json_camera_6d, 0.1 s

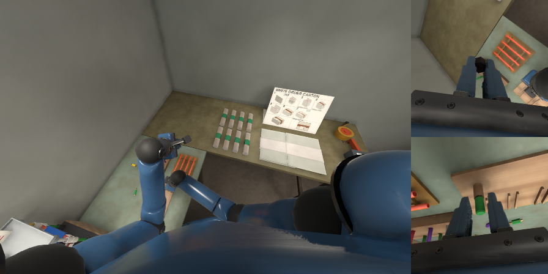R -224 295 840, -42 43 80, -29 77 -57, 28. L -128 30 617, 14 -4 99, 13 99 2, 16. Base. Camera 901, 0 -59 -81
{"right": {"position": [-0.224, 0.295, 0.840], "rotation": [0.862, 0.467, 0.199, -0.286, 0.771, -0.569], "gripper": 0.028}, "left": {"position": [-0.128, 0.030, 0.617], "rotation": [0.981, -0.128, -0.145, 0.133, 0.991, 0.022], "gripper": 0.016}, "base": [0.000, 0.000, 0.000]}

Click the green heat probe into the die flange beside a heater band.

{"right": {"position": [-0.224, 0.295, 0.840], "rotation": [0.862, 0.467, 0.199, -0.286, 0.771, -0.569], "gripper": 0.000}, "left": {"position": [-0.128, 0.030, 0.617], "rotation": [0.981, -0.128, -0.145, 0.133, 0.991, 0.022], "gripper": 0.007}, "base": [0.000, 0.000, 0.000]}
